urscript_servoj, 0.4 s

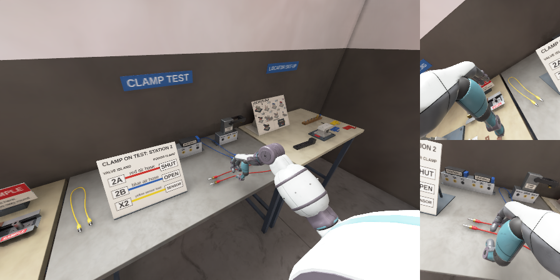R joints 6 38 18 111 50 -75 18, 567 -467 95, 5 33 -94, 98 -19 -2, 11, tips 24 36 133, 26 80 135, 8 54 93. L joints 84 78 -70 119 59 -63 47, 649 395 342, 15 0 -99, -99 0 -15, 119, tips 21 14 152, 30 -130 154, 6 -130 154. Torso joints 561. Base. Head -30 32. Camera 115 -45 703, 73 -42 -54, -50 -86 0
servoj([0.0988, 0.6643, 0.3057, 1.9415, 0.8772, -1.3093, 0.3189]) # right
rq_move(232) # right
set_thumb([0.024, 0.036, 0.133]) # right
set_index([0.026, 0.080, 0.135]) # right
set_middle([0.008, 0.054, 0.093]) # right
servoj([1.4733, 1.3569, -1.2245, 2.0690, 1.0269, -1.0939, 0.8116]) # left
rq_move(0) # left
set_thumb([0.021, 0.014, 0.152]) # left
set_index([0.030, -0.130, 0.154]) # left
set_middle([0.006, -0.130, 0.154]) # left
set_torso([0.561])
set_base([0.000, 0.000, 0.0000])
set_head([-0.5263, 0.5657])

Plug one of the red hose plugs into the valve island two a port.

servoj([0.2408, 0.5978, 0.1470, 1.7785, 0.8298, -1.2125, 0.2779]) # right
set_middle([0.008, 0.054, 0.092]) # right
servoj([1.4731, 1.3596, -1.2241, 2.0725, 1.0273, -1.0925, 0.8132]) # left
